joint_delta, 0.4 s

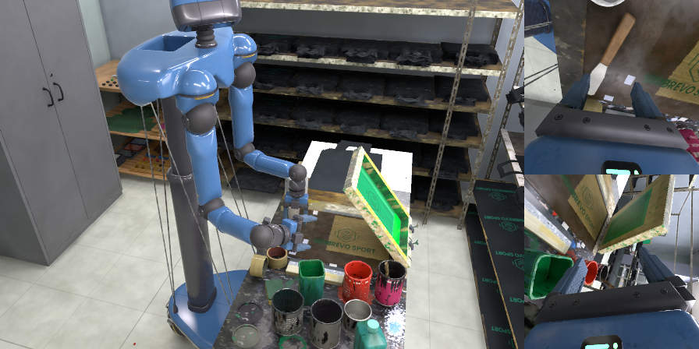R joints 36 -3 112 68 -97 8, 468 -247 273, 55 74 -39, 10 41 91, 94. L joints -28 -7 106 7 -96 -57, 358 38 88, 0 -14 -99, 100 7 -1, 74. Torso joints 773. Base. Camera 667 -1416 1255, -25 81 -53, 96 28 -2

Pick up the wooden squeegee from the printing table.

L447534478481505722500 B500500500
